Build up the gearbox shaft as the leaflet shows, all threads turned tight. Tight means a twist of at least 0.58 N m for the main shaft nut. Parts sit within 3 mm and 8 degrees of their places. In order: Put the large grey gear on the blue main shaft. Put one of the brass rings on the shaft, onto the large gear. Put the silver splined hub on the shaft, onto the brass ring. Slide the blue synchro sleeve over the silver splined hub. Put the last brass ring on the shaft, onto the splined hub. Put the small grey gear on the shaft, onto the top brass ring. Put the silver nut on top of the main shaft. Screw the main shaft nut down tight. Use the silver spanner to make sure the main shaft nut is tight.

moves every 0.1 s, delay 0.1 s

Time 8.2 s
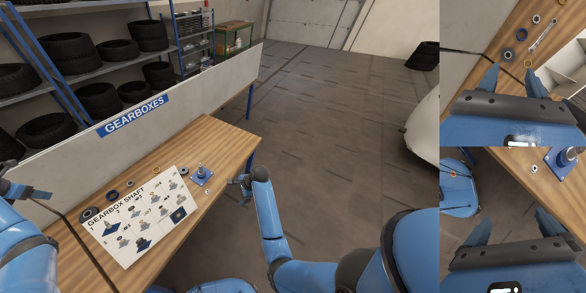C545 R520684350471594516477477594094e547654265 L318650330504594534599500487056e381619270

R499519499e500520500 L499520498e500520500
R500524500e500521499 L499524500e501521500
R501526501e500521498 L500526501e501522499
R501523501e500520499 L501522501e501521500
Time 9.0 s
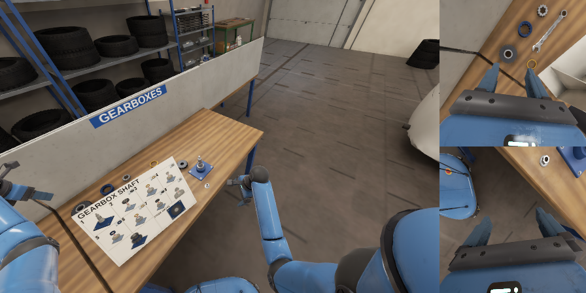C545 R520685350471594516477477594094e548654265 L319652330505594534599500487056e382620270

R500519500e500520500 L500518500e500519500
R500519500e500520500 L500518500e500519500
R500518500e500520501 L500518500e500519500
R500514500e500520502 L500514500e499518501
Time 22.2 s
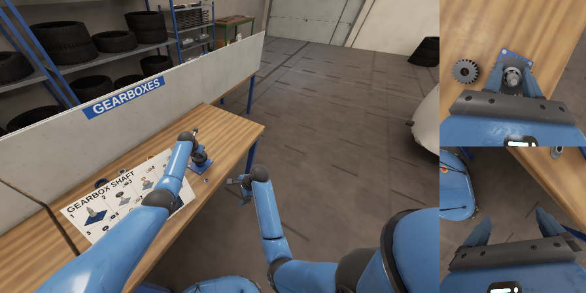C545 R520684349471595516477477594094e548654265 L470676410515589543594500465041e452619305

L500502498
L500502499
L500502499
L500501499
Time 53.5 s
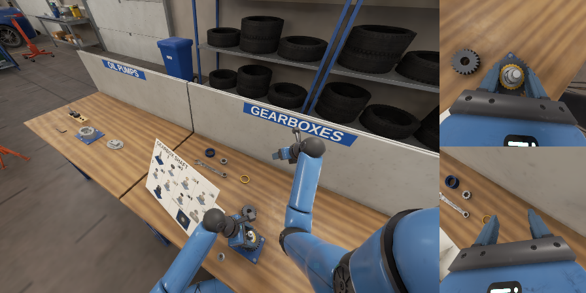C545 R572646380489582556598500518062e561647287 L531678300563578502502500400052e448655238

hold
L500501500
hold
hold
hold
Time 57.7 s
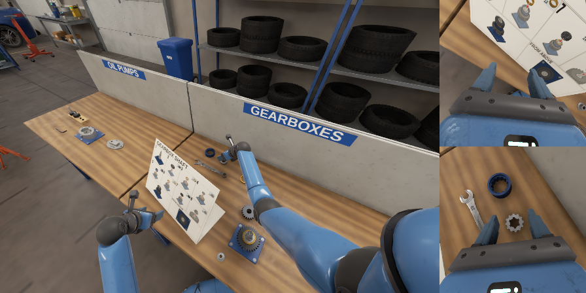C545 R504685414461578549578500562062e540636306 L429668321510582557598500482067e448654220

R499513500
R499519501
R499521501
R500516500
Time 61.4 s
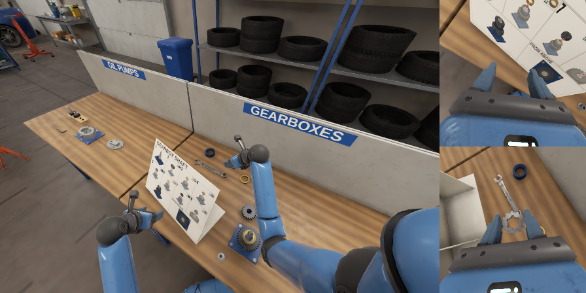C545 R511652374460578549577500563047e545650281 L429669321510582557598500482067e449654220

R509495462
R506501474499499500500
R503505486
hold
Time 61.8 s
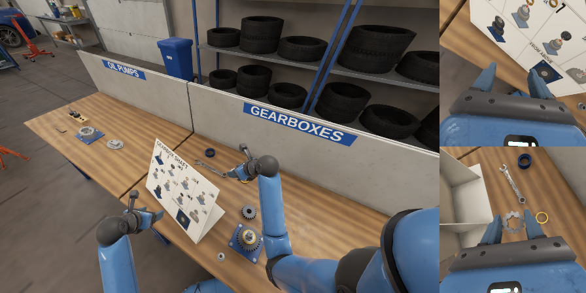C545 R514651360460578548576500564047e547653270 L429668321510582557598500482067e448654220

R500501499
hold
hold
B499500500
B493499500
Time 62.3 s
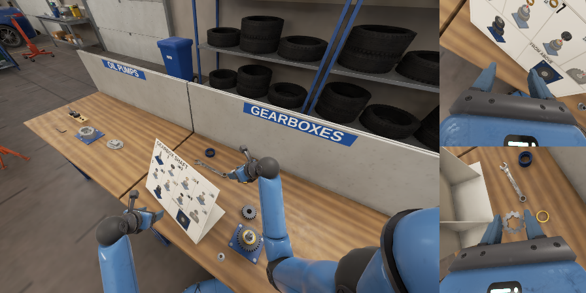C545 R514651359460578548576500565047e547654268 L429669321510582557598500482067e449654220

B481497500
B467494499
B455492499
B447491499
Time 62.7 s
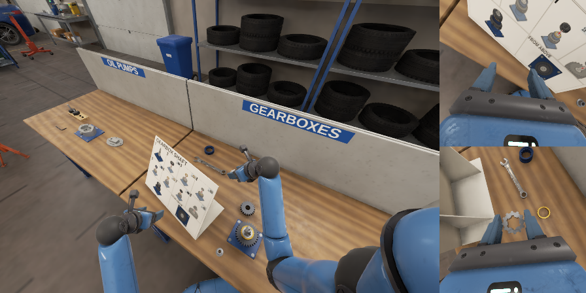C546 R515652358460579547576500565047e548653265 L429669320510582556598500482067e450654217

B442490499
R500499499 B440490498
B443491499
B448491499
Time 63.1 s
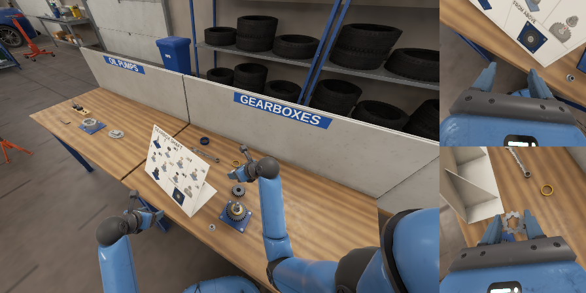C545 R514651359460578548576500565047e547654268 L429668321510582557598500482067e448654220

B456492499
B467494499
B479497500
hold
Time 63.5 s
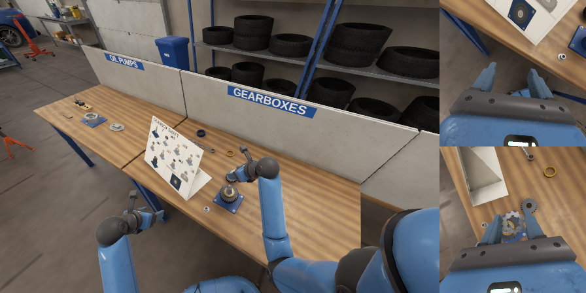C545 R514651359460578548576500565047e547654269 L429668321510582557598500482067e448655221

hold
hold
hold
hold
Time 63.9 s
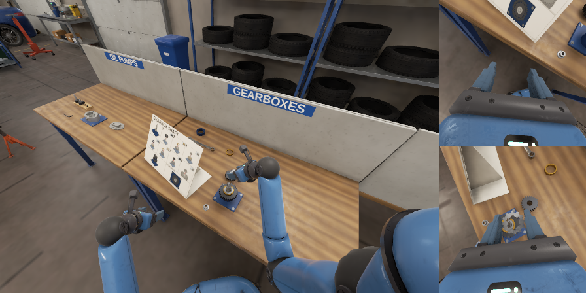C545 R515652359460578548576500565047e548654267 L429669320510582556598500482067e449654219

hold
hold
hold
hold
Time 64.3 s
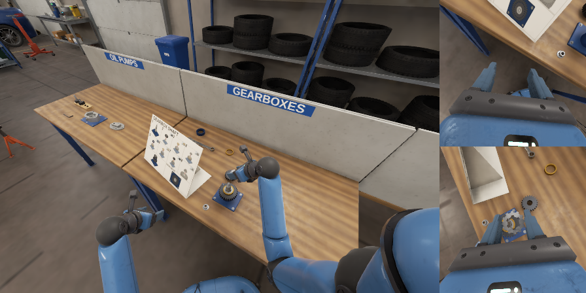C545 R514651359460578548576500565047e547654269 L429668321510582557598500482067e448654221

hold
R500493499500499500500
R500488498500497500500
R496489496500495500500
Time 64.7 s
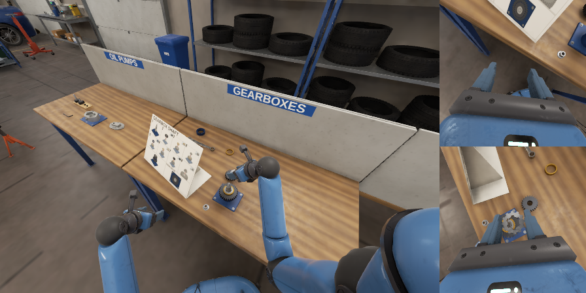C545 R514650359460578547576500565047e547654268 L429669321510582556598500482067e449654219

R492494495500493500500
R490504493500489500500
R489514492500486501500
R490520492500485501500
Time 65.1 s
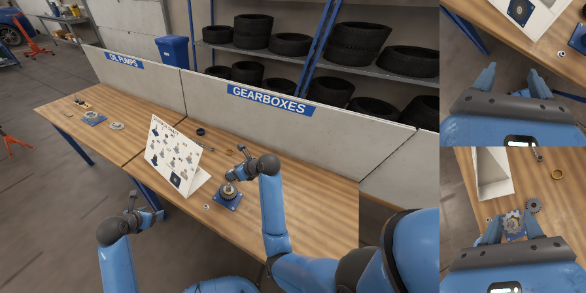C545 R511648357454578542568500573047e547653270 L429669321510582557598500482067e449654220

R492523493501485501500
R495524495501489500500
R497523497500494500500
R499518499
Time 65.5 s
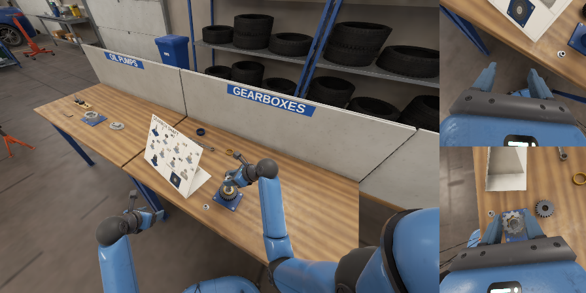C545 R508659354446578533551500586047e548654267 L429668321510582557598500482067e448654220

R500514499
R500507499
hold
hold
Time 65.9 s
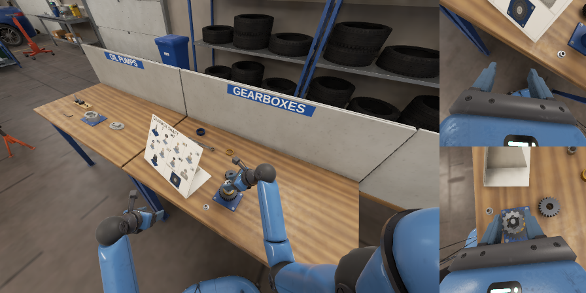C545 R507665353445578531550500587047e548654264 L429669321510582557598500482067e449654220

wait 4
R500500500
R500500501
R499500501500501499500
hold
R499501500
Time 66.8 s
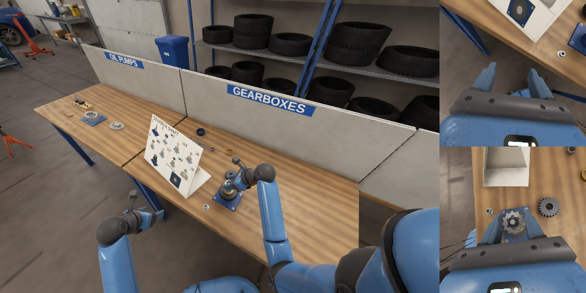C545 R507665354446578532550500587047e548654264 L429668321510582557598500482067e449654220

R500503500
R500505500
R500505500
R500505499
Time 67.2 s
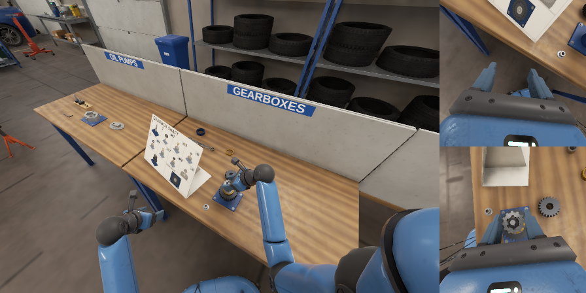C545 R507667354446578532550500586047e548655263 L429668321510582557598500482067e449654220

R500505499
R500505500
R501505500
R501505500
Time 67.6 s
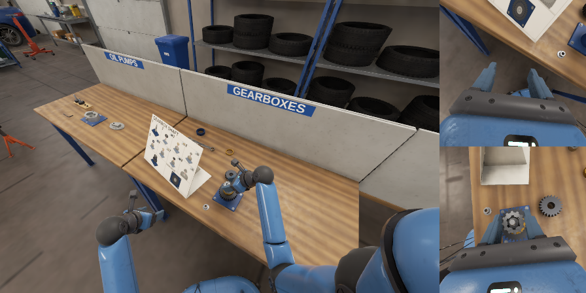C545 R507669354446578532550499586047e548655262 L429668321510582557598500482067e449654220

R500505500
R500505500
R500505500
R500505499
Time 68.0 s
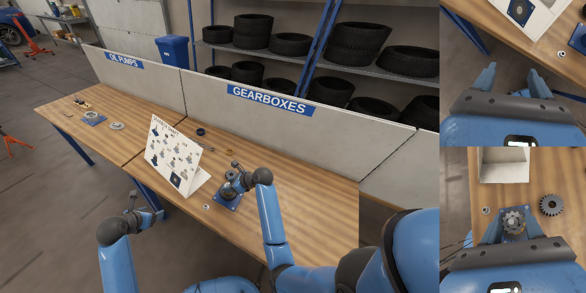C545 R507672354446578532550500586047e549655261 L429668321510582557598500482067e449654220

R500505499
R500505500
R500505500
R500505500
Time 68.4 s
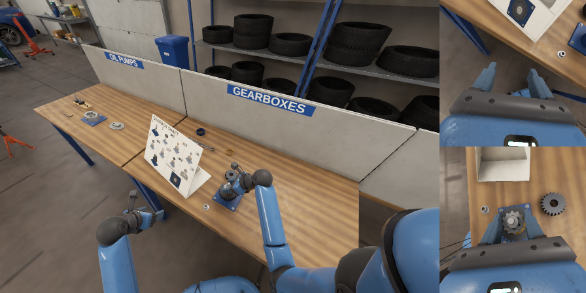C545 R507674354446578532550500586047e549655260 L429668321510582557598500482067e449654220

R500505500
hold
hold
R500500500
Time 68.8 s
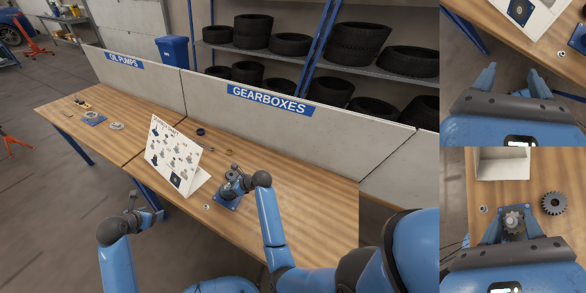C545 R507676354446578532550500586047e549655260 L429669321510582557598500482067e449654220

hold
hold
hold
R500500500500500500515
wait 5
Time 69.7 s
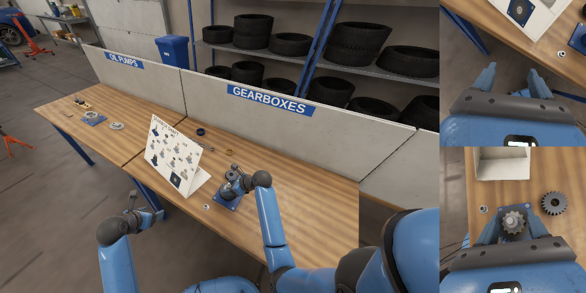C545 R507676354446578532550500586062e549655260 L429668321510582557598500482067e449654220

hold
hold
R503495498
R508490495
R513483493
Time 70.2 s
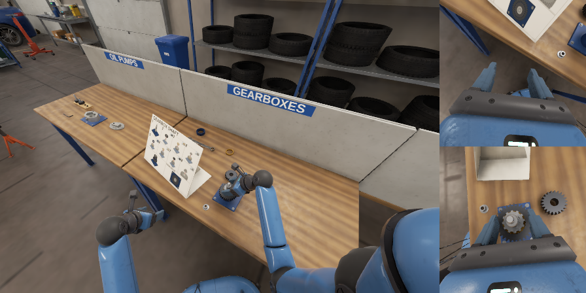C545 R508674353446578532550500586062e549655260 L429669321510582557598500482067e449654220

R518476494500502500500
R524472503500506500500
R528472514500509500500
R530474526500511500500
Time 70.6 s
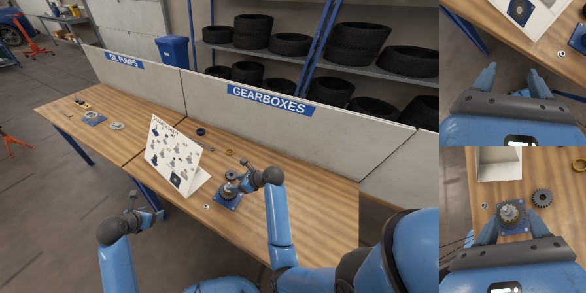C545 R516665352448578534554499584062e550655261 L429668321510582557598500482067e449654220

R532476534500512500500
R532478538500511500500
R532480539500511500518
R531483540500511500500
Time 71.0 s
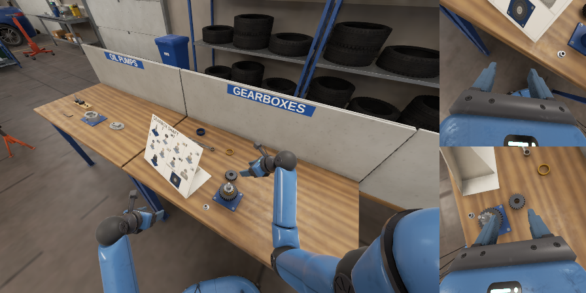C545 R531653368455578544569500572062e552652274 L429669321510582557598500482067e449654220

R530485541500510500500
R530487543500509500500
R530490543500509500500
R527496539500508499500
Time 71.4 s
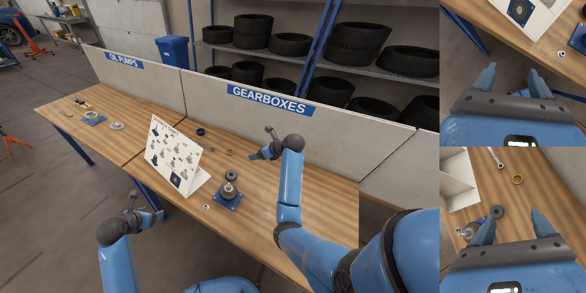C545 R545647387461578549579501561080e556646290 L429668321510582557598500482067e449654220

R523501533501506499500
R514506522501504500500
R506509510
R502506503
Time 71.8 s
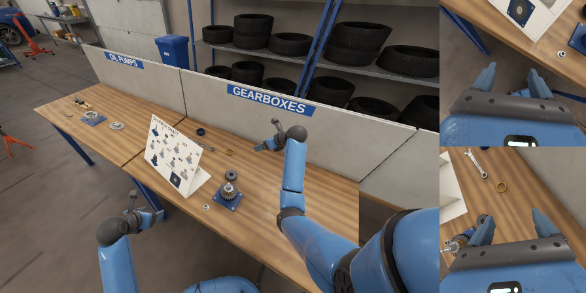C545 R553648400465578552584501555080e560640299 L429669321510582557598500482067e448654220

hold
hold
hold
B504500503
B512499508
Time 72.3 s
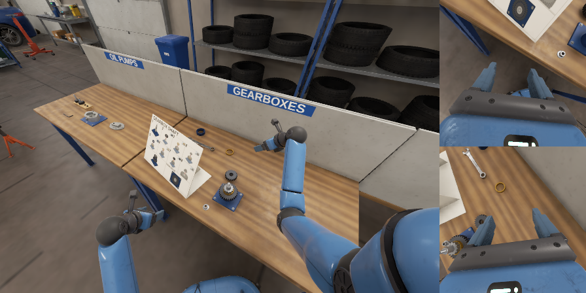C545 R553649400465578553584500555080e560640299 L429668321510582557598500482067e449654220

R499501501 B520499514
B526499518
B530499521
B532499522
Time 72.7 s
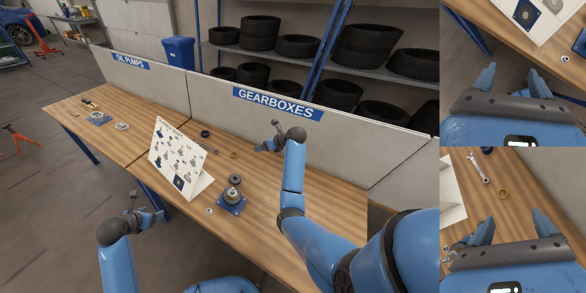C545 R553649400465577553584500555080e560641300 L429668321510582557598500482067e448654221

B532500522
B530500521
B525499518
B519499514
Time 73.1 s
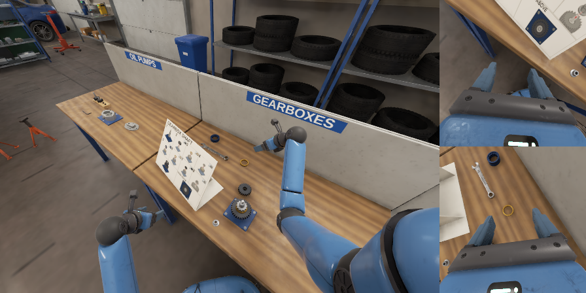C545 R553650400465578552584500555080e560640299 L429669321510582556598500482067e448654219

B511500509
B504500503
hold
B501500501
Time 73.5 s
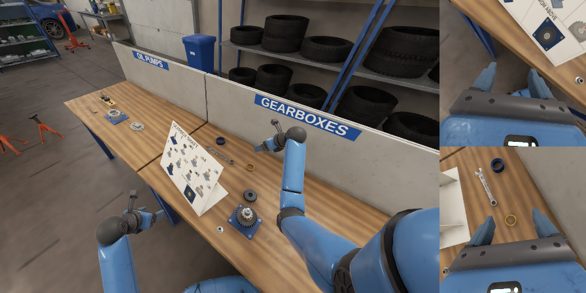C545 R553650400466578552584500555080e560640298 L429669320510582556598500482067e449654219

B502500502
B504500503
B505499503
B506499503
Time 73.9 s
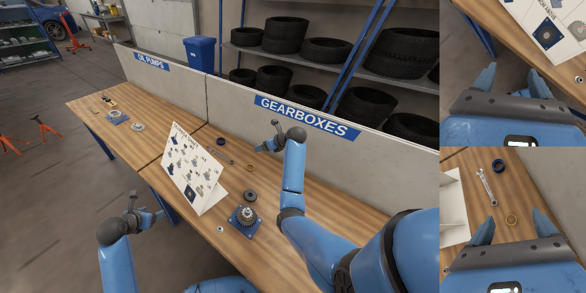C545 R553649400465578553584500555080e560641300 L429668321510582557598500482067e448654220

B506500504
B506500505
R500499499 B507500505
B508500505
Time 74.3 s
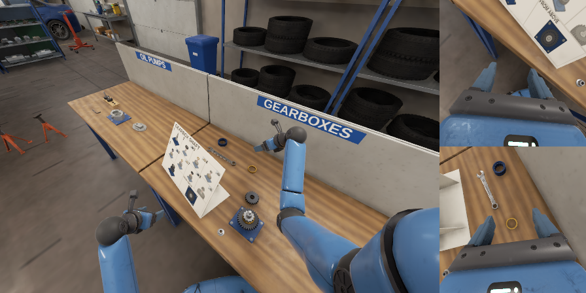C545 R553650400465578553584500555080e560640299 L429668321510582557598500482067e448654220

B509500506
B509499507
B509499507
B510500507
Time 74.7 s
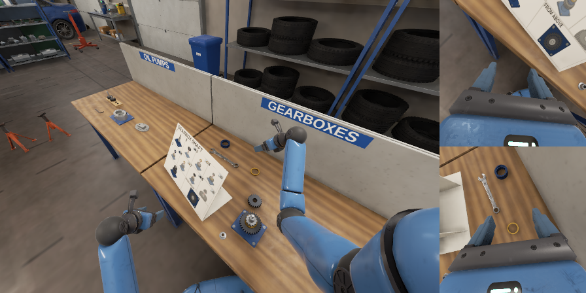C545 R553650400465578553584500555080e560640299 L429669321510582557598500482067e449654220

B510500507
B510499507
B510499507
B511500507
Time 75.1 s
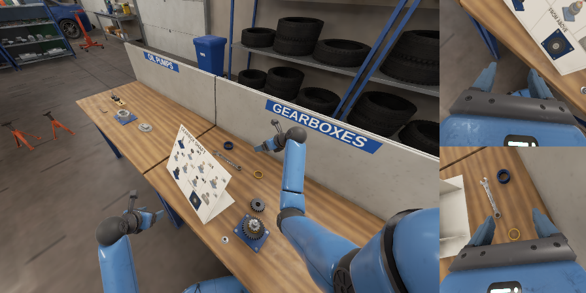C545 R554649400465578553584500555080e560640299 L429669321510582557598500482067e449654220

B511500507
B510500507
B510499508
B510499507
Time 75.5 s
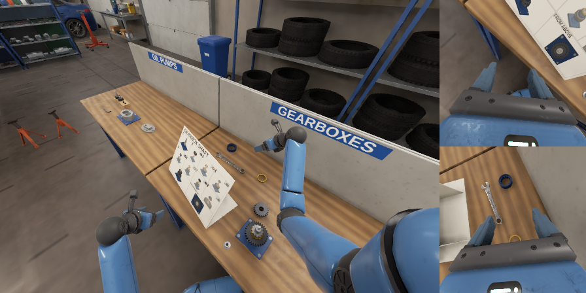C545 R553650400465578553584500555080e560640299 L429669321510582556598500482067e448654220

B510500507
B509500506
B509500506
B508499506
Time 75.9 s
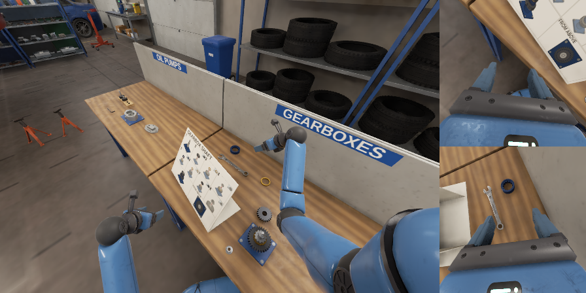C545 R553650400465578553584500555080e559640300 L429668321510582557598500482067e448654220

B507500506
B507500505
B506500504
B505499504
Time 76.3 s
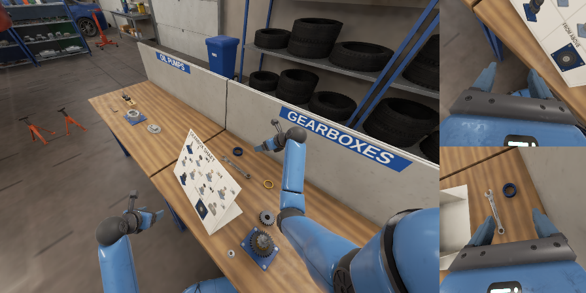C545 R553650400465578553584500555080e560640299 L429668321510582557598500482067e448654220

B504499503
B504500502
B503500502
B502500502
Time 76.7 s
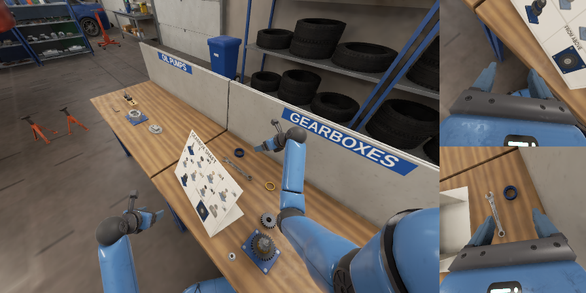C545 R553650400465578553584500555080e560640299 L429668321510582557598500482067e448654220

hold
hold
hold
hold
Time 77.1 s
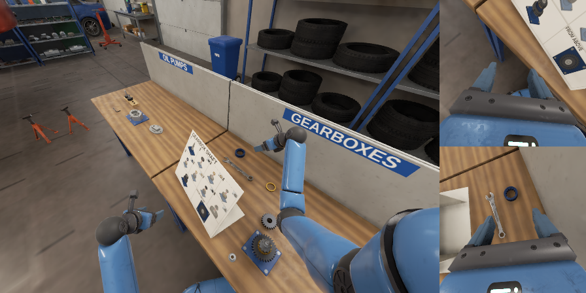C545 R553650400465578553584500555080e560640299 L429669321510582557598500482067e449654220

hold
hold
hold
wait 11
R497502504
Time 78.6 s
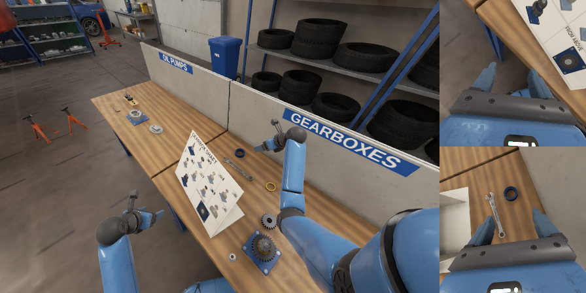C545 R553650400465578553584500555080e560640299 L429668321510582557598500482067e449654220

R493506509
R487511517500499500500
R481515524
R477519530
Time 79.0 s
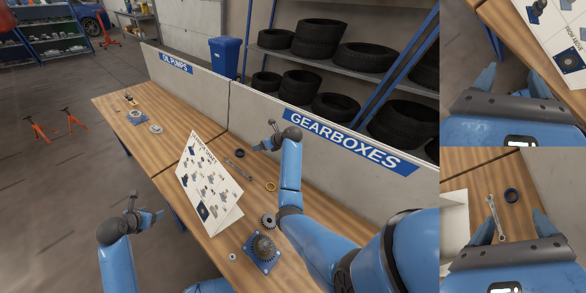C545 R550652404465578552583500555080e559639302 L429668321510582557598500482067e448654220

R475522533500501500500
R475523534500502500500
R475523533501502500500
R477522530
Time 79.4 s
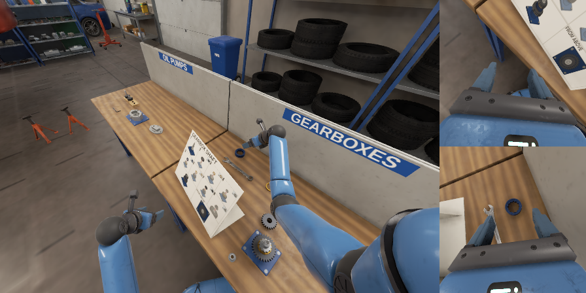C545 R540662418465578552584501555080e554633310 L429668321510582557598500482067e449654220

R481520526500501500500
R487514518
R493509510
R497505504
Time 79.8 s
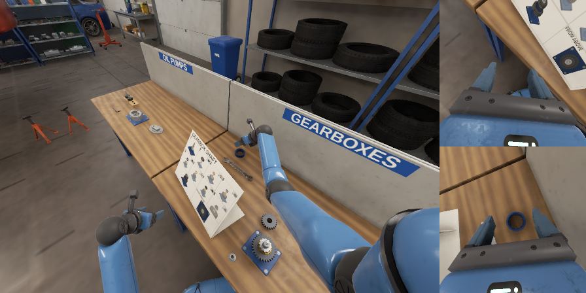C545 R531671430466578552584501554080e551624319 L429669321510582557598500482067e449654220

hold
hold
hold
hold
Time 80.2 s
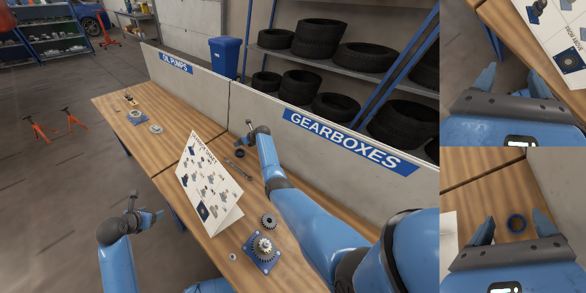C545 R530672431466578553585500553080e550623320 L429668321510582557598500482067e449654220

R500505500e500506499 L500505500e500505500
R500513500e500515499 L500513500e500513500
R500520500e500521499 L500520500e500520500
R500521500e500522499 L500521500e500522500
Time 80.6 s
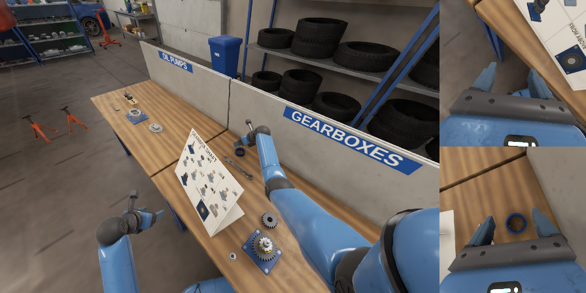C545 R530672431466578553585500553080e550622320 L429669321510582557598500482067e449653220

R500518500e500521499 L500518500e500520501
R500511500e500514499 L500512500e500513501
hold
hold
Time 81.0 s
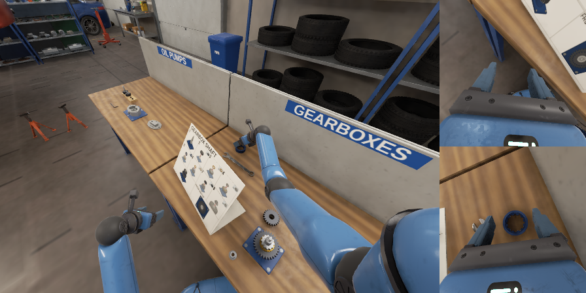C545 R530672431466578553585500553080e550624319 L429668321510582557598500482067e449654220

hold
hold
hold
R500505500
R500510501
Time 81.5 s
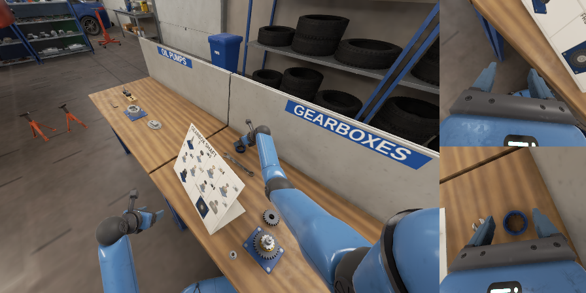C545 R530672431466578553585500553080e550624320 L429669321510582557598500482067e449654220

R500515501
R500519501
R500520501
R500517501501500499500
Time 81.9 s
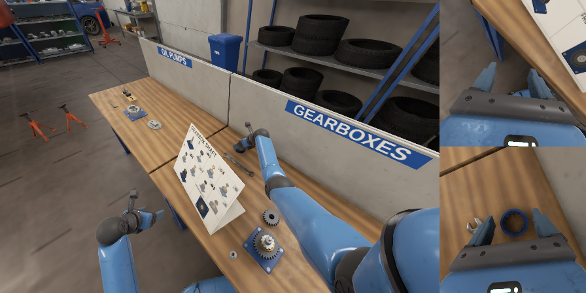C545 R530678431466578553585501553080e550622321 L429669321510582557598500482067e449654220

R500511500
R500505499
hold
R500500500
